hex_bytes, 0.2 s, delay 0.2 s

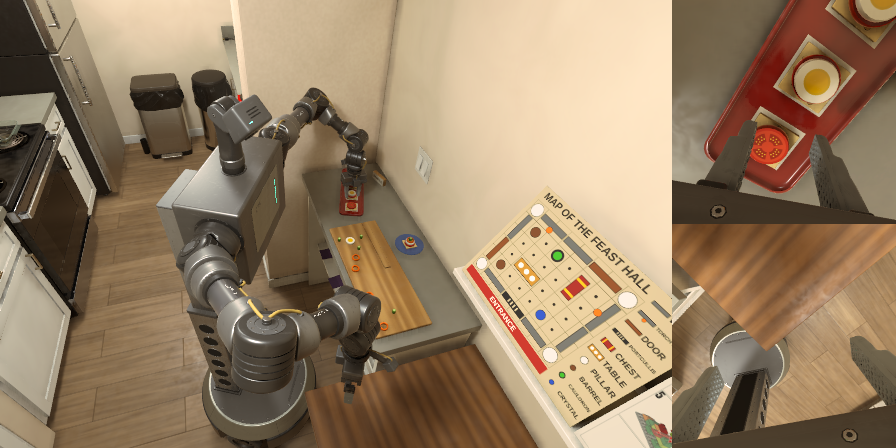R 84 955 449, 0 100 0, -19 0 -98, 110. L 128 1155 1421, 0 100 0, 95 0 31, 47. Base. Camera 1217, 3 69 72, 100 -4 0

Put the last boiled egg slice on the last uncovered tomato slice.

8008008008008008000005EA7287FE7FC8027C192A800800800
